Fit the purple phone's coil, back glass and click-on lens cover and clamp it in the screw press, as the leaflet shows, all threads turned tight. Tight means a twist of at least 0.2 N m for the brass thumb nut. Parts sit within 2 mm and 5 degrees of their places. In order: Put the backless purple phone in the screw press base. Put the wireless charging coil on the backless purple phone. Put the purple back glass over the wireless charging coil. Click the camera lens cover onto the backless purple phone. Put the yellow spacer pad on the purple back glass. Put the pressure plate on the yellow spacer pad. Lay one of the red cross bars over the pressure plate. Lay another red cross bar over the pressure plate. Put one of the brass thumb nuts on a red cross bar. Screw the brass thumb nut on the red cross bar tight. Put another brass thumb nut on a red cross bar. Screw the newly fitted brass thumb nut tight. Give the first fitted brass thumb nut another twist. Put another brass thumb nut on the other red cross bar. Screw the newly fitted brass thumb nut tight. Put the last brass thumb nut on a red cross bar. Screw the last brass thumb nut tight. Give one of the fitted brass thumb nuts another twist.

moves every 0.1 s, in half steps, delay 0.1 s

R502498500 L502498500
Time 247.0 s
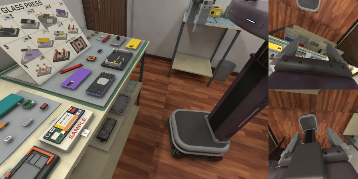C543 R583540451501600500507500600094e622425454 L556538381499600500493500400094e602429370

R502504500 L502504500
R502518500e498518500 L502518500e498518500
R502536500e500536500 L502534500e500536500
R502544500e500546500 L502544500e500546500
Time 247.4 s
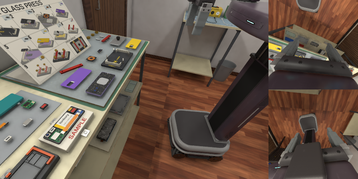C543 R583544451501600500507500600094e622429454 L556543381500600500493500400094e601433370

R502542500e500544500 L502542500e500544500
R502534500e506538500 L502534500e504538498
R504518500e508524500 L502518500e506524498
hold
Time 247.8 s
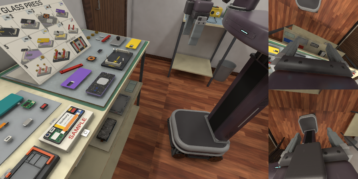C543 R583551451501600500507500600094e622436454 L556550381500600500493500400094e602439370

hold
hold
hold
hold
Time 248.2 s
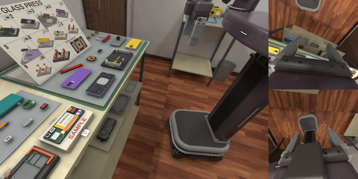C543 R583551451501600500507500600094e622437454 L556550381499600500493500400094e602440370

B504502498
B512505494
R498500498 L500500498 B522510489
B533514485
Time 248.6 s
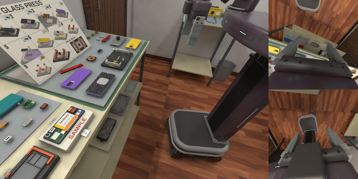C543 R582551451501600500508500600094e621437453 L554550381499600500492500400094e600441369

B543518480
B551521476
B555523473
B560524472
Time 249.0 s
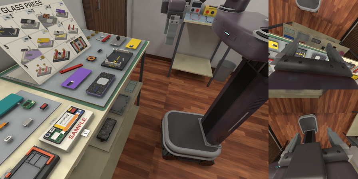C543 R563552449501600500515500599094e605437449 L532550381499600500486500401094e580441367

B562525471
B562525470
B559524471
B555523474
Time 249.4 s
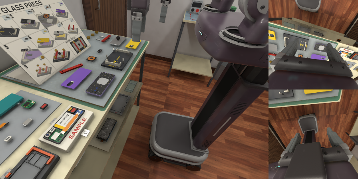C543 R540552449501600500523500597094e582437445 L502550384500600500477500403094e550440365

B549521477
B541517480
B531513485
B521509490
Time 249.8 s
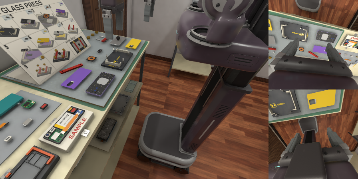C543 R521552450501600500530500595094e561437443 L479550387500600500470500405094e522440366

B510504495
hold
hold
hold
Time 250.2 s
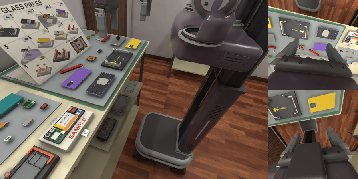C543 R520551450501600500531500595094e559436443 L477550388499600500469500405094e519440367

hold
hold
hold
hold
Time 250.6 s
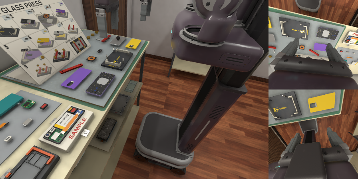C543 R519552451501600500531500595094e558437443 L476550388500600500469500405094e519441367

hold
L502506493500510500500
L496518487500524500500
L490534476500544500500
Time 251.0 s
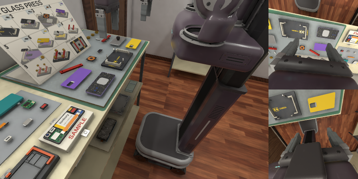C543 R520552451501600500531500595094e558437443 L477551387500600500464500407094e518441367

L487548464502564499500
L486560454502580499500
L484568446501592502488
L481572445501598502500
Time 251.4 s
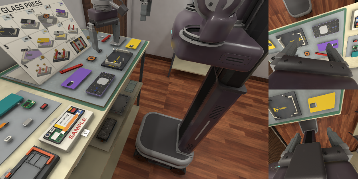C543 R520552451501600500531500595094e558437443 L473563379501600501424501436094e511446366

L481572445501596502500
L484570446499592502500
L483566453499582502500
L489556464501564502500
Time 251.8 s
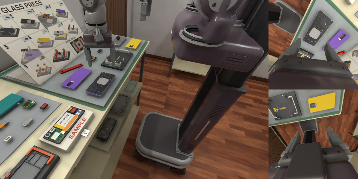C543 R520552451501600500531500595094e558437443 L468580367501600501400501506082e496459361

L494544475500546500500
L496526487499526502500
L498514494499510502500
hold
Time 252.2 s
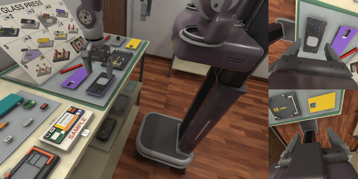C543 R520552450501600500531500595094e558437443 L467587363500600500404500529082e492464359

hold
hold
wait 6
L504498501
hold
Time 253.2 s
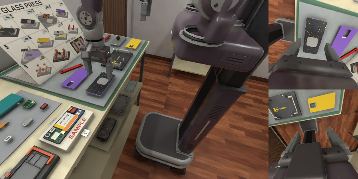C543 R520552451501600500531500595094e558437443 L467588363500600500404500529082e492464359

hold
hold
L502504499
L502514501500502500500
L504526501
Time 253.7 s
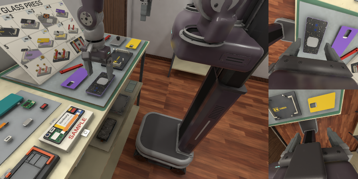C543 R520552451501600500531500595094e558437443 L468589363500600500404500529082e492466359

L504536501500502500500
L502536501
L500528500
L502516499
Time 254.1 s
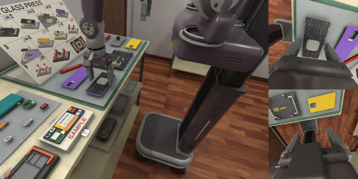C543 R520552451501600500531500595094e558437443 L468597364501600500405501530082e488472360

L504508499
hold
hold
L500498500500502500460
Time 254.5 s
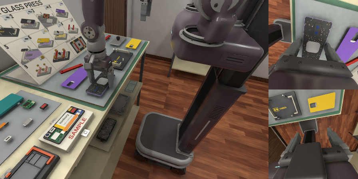C543 R520552451501600500531500595094e558437443 L468598363500600500405500530082e488473360

L501498502500502500460
L502498501500500500460
L502498499501498502490
L502498499500500500490
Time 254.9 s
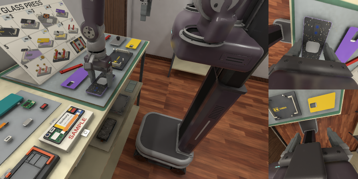C543 R520552451501600500531500595094e558437443 L468598364500600500405500530071e488473360

L502498499500500500490
hold
hold
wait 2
L502490499
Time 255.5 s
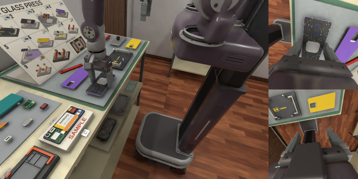C543 R520552451501600500531500595094e558437443 L468598364500600500405500530072e488473360

L502480499
L502464501
L504450507
L510446526
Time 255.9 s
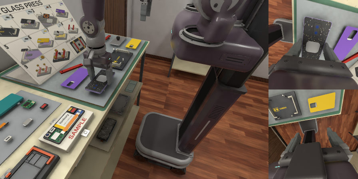C543 R520552450501600500531500595094e558437443 L468591364500600500405500530072e491467360

L515452548
L523466576
L531476599
L535484615
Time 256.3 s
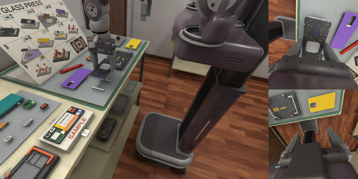C543 R520552450501600500531500595094e558437443 L472583379500600500405500530072e498461370

L538490622
L538492624
L536492623
L533498609
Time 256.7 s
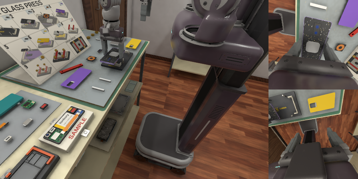C543 R520552451501600500531500595094e558437443 L480582405500600500405500530072e505462386

L528504590
L518512559
L511516534
L507514515
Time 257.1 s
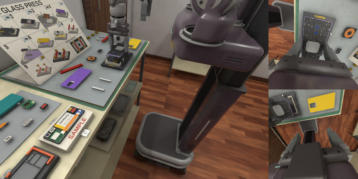C543 R520552451501600500531500595094e558437443 L484584419500600500405500530072e508466394

L503510503
hold
hold
hold
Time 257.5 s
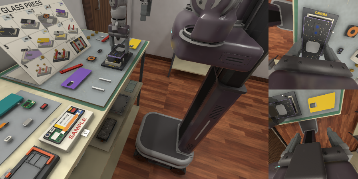C543 R520552451501600500531500595094e558437443 L484586420500600501405500530072e508467395

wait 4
L498502499498500501500
L494508500
L492518500
L491526499
L493532498
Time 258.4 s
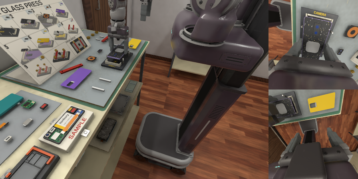C543 R520552451501600500531500595094e558437443 L483588420500600499405500530072e507469396

L498532499
L501526498
L500516500501500502500
L500508500
